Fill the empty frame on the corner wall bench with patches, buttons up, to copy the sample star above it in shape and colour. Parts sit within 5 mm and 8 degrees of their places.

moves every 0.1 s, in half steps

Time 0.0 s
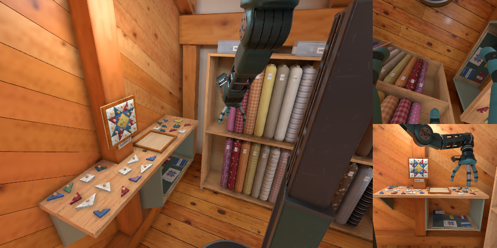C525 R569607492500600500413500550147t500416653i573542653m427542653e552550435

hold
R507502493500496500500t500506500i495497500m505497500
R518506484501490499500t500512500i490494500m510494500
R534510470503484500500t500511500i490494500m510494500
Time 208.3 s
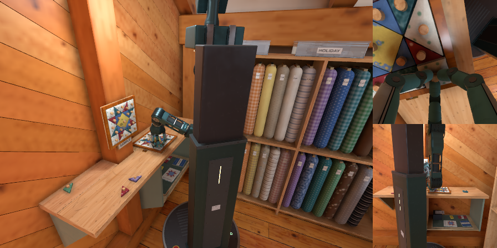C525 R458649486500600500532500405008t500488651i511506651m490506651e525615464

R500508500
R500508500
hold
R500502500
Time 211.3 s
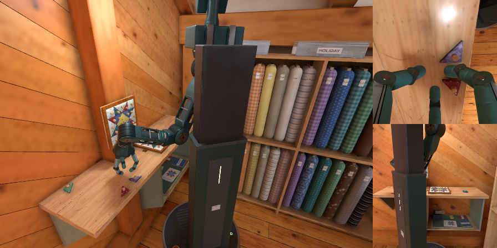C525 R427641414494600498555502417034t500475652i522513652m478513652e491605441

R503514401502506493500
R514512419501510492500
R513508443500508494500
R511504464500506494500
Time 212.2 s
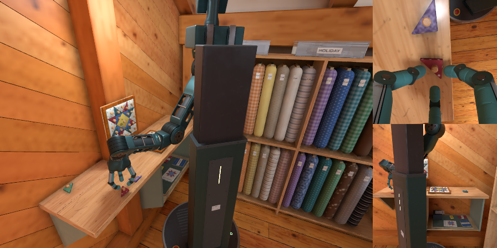C525 R430644397500600500550500413034t500475652i522513652m478513652e485596428

R499536501t500511500i490494500m510494500
R500540500t500512500i489494500m511494500
R500532500t500502499i496498498m504498498
R500518500t500507497i491495495m509495495
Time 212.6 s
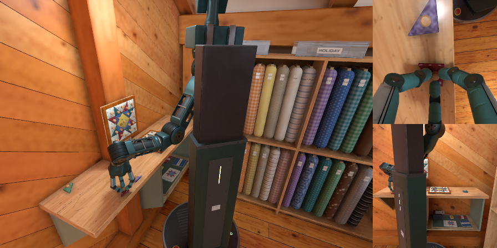C525 R429651397501600500550500413012t500485652i513507652m487507652e485597428

R500508500t500501500i499499500m501499500
R500504500t500506498i493496497m507496497
R500504500t500509496i486492493m513492493
Rt500513494i483490490m517490490
R500500500
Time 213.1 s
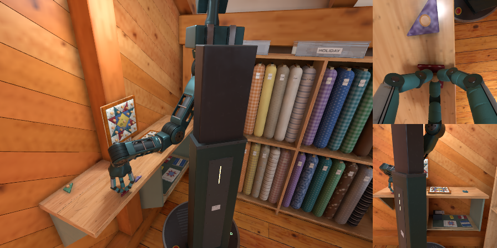C525 R429652397500600500550500413008t500487651i511506651m490506651e485597428

R500490500
R500476503
R498460510500498503500
R496454522498496504500
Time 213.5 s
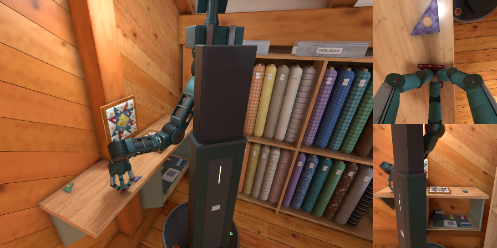C525 R429647398500600500550500413008t500488651i511506651m490506651e485597429

R493462543498492504500
R492474566498488504500
R496482592498488507500
R505484608498488507500
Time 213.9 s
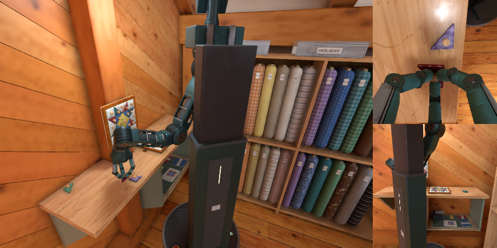C525 R428641411496600498556501417007t500488651i511506651m490506651e489603437

R516488614
R524492615501496501500
R530496612500496500500
R534498611501498499500
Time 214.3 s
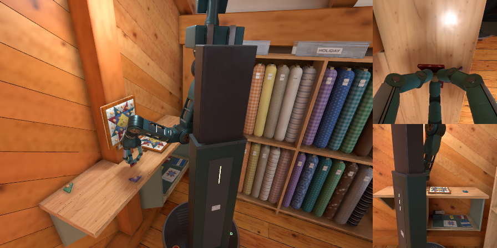C525 R432639435494600497560501420007t500488651i511506651m490506651e498610451

R536498610
R536498610
R537500611
R536500610503498500500
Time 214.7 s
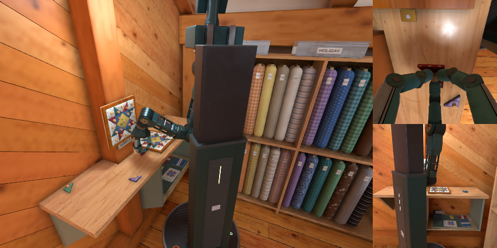C525 R440639458495600497560501420007t500488651i511506651m490506651e509613461

R533498613
R528498614
R517498613503500497500
R504498614
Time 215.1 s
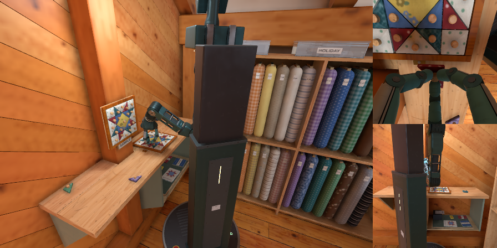C525 R446638482495600498561501421007t500488651i511506651m490506651e516614465

R487500615503500497500
R479502615503500497500
R470504614503498497500
R466508610503498497500
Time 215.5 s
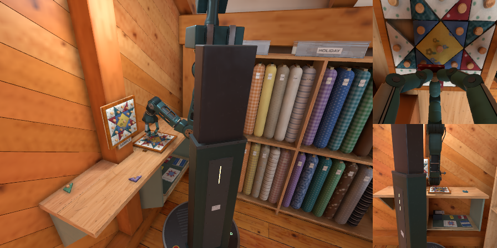C525 R442639506497600499561501421007t500488651i511506651m490506651e508613471

R467510596502498496500
R473510578502498496500
R481506554
R488504535
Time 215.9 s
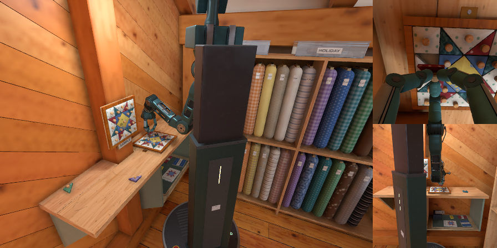C525 R437641523500600499562499422007t500488651i511506651m490506651e499610479

R493502517
hold
hold
R500516497
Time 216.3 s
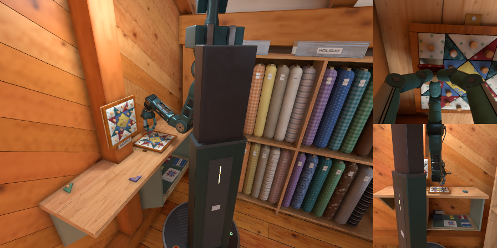C525 R436641525500600500562500422007t500488651i511506651m490506651e498610480

R501534499
R501538499
R501528499
R501520499
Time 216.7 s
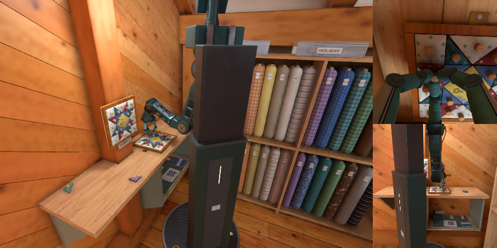C525 R436647525500600500562500422007t500488651i511506651m490506651e501611478

R500512500m516492490
R500508500m516492490
R500508500i483491490m516492490
Ri483491490m516492490
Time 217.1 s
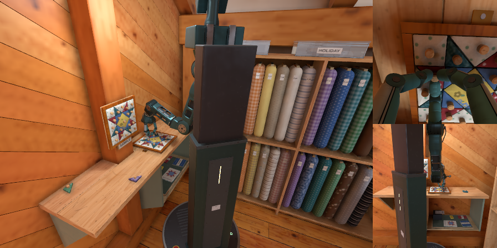C525 R436650525500600500562500422007t500488651i511506651m490506651e501611478

Ri483491490m517492490
Ri483491490m517492490
Ri483492490m517492490
Rt500509496i487493493m513494493
R500500500500502500500t500503499i495498498m504498498
Rt500499500i501500500m499500500
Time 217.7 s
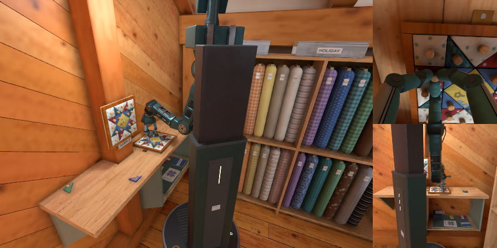C525 R436650525500600500562500422008t500487652i511506652m489506652e501611478

R500500500t500499500
Rt500498500i502501500m499501500
R500498500t500498500m498501500
R500494500t500494500i505503500m495503500
R500484500t500488500i510506500m489506500
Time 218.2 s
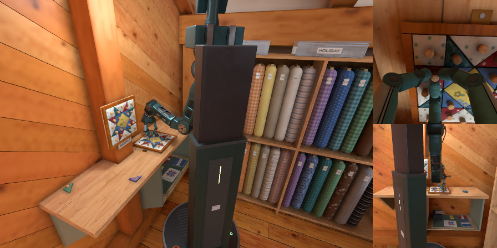C525 R436649525500600500562500421015t500483652i514508652m486508652e501611478

R500472500t500484500i514508500m485508500
R507460502500502500500t500482501i517510501m483510501
R515452502500504500500t500482501i517510501m483510501
R532448503501512499500t500482500i517510500m483510500
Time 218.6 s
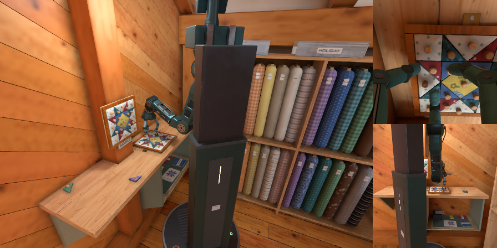C525 R438642525500600500561500420056t500463653i531518653m469518653e500610479

R549446504500518497500t500483500i515509500m485509500
R568442504499524499500
R579436505500528500500
R576440505500528500500
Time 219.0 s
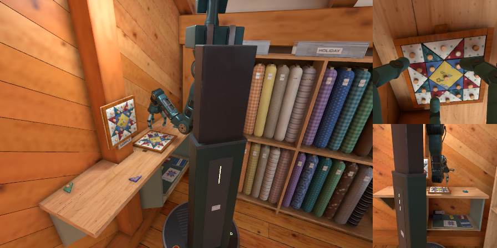C525 R451629526499600501547501412089t500446653i545526653m454526653e503611479

R564450503499524499500
R545466503499518499500
R528478502499510499500
R513490502
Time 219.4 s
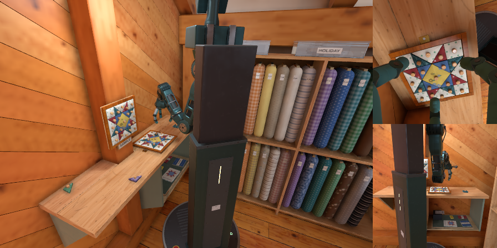C525 R461621526499600500535501406090t500446653i546527653m454527653e503611480

R504496502500502497500
hold
hold
hold
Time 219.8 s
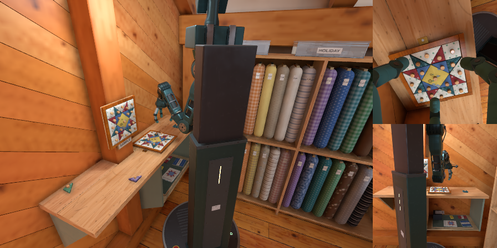C525 R462621526500600500534500406090t500446653i546527653m454527653e503611481

hold
hold
hold
hold
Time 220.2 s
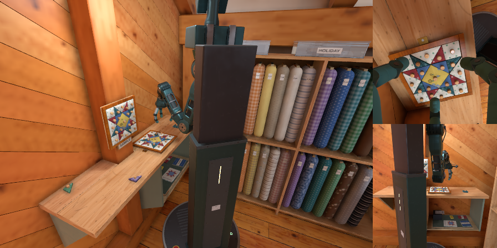C525 R462621526500600500534500406090t500446653i546527653m454527653e503611481

hold
hold
hold
hold
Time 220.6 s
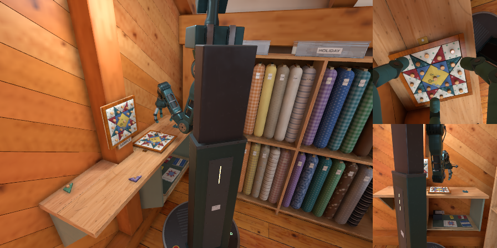C525 R462621526500600500534500406090t500446653i546527653m454527653e503611481

done
